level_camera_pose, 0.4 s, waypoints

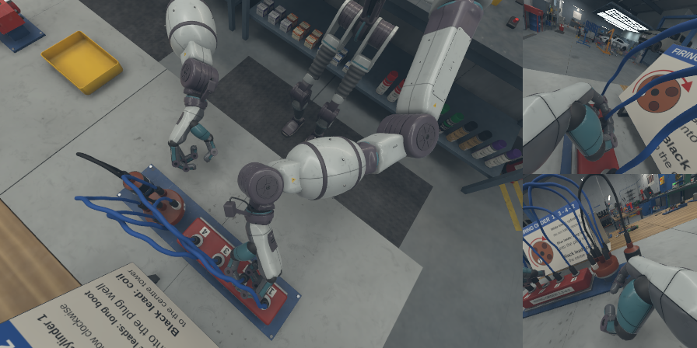R -125 657 256, 44 59 -68, -84 1 -54, 13, tips 24 34 133, 26 82 135, 9 54 93. L -7 601 -64, -54 62 -57, -74 -3 67, 0, tips 26 -48 133, 31 -62 134, 9 -57 78. Base. Camera 719, 8 94 33, 100 -8 0
R469664314544559432416501446013t500500500i500500500m500500500 L498650234446562443426497567000t500500500i500500500m500500500 B500500500

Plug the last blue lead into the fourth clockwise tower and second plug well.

Rt501499500 L498652234t500487494i499506497m500501501
